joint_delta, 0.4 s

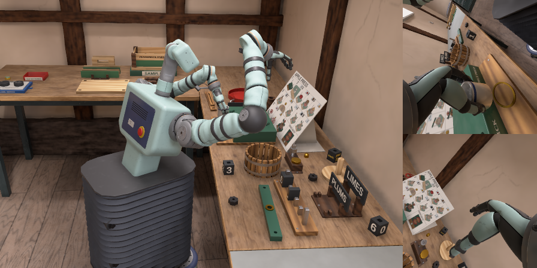R joints -4 118 81 106 130 -112 83, 440 -321 1223, 34 -3 -94, 94 -8 34, 81, tips 13 -10 103, 18 89 104, 3 90 105. L joints 69 47 -25 118 118 -100 -9, 490 71 900, 33 -9 -94, 26 97 0, 48, tips 12 -5 105, 18 -65 105, 3 -67 105. Torso joints 118. Base. Camera -613 -1301 1689, 51 72 -47, 82 -57 3

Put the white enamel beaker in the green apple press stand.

L467487493510464513484485t502478498i499514497m500508498
